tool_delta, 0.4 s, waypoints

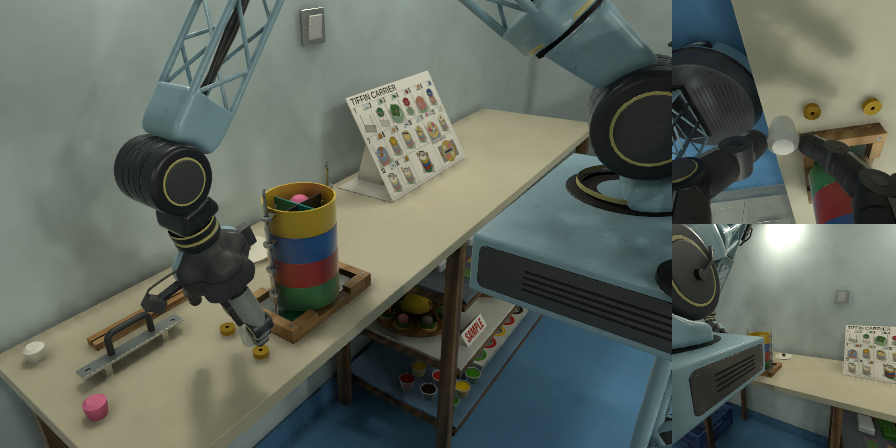R -150 473 630, 20 95 24, -64 -7 77, 28, tips 0 -27 176, 30 112 166, 0 23 178, -30 113 166. Base. Camera 592, -2 45 89, 100 4 0

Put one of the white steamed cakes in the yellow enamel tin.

R415533395508498521485t500503499i500501499m500495499r500500500 B500500500
